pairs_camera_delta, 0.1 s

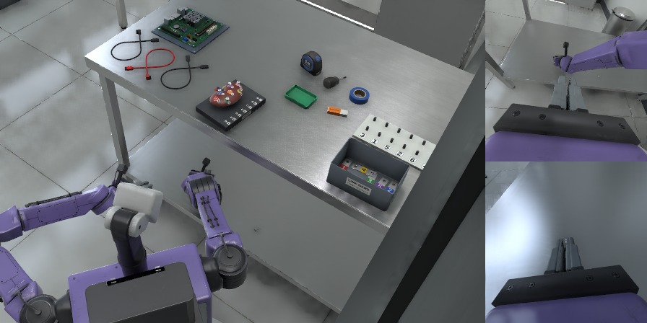R -150 49 2155, 17 -22 96, 97 22 -12, 8. L -322 85 1734, 52 -14 84, 77 50 -39, 8. Camera 1913, 4 -65 -76

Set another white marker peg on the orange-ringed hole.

R: position x=-6 y=+23 z=-53 rotation rx=-0.8 ry=-1.4 rz=+9.1 grip=-8 | L: position x=+0 y=+0 z=+0 grip=+1
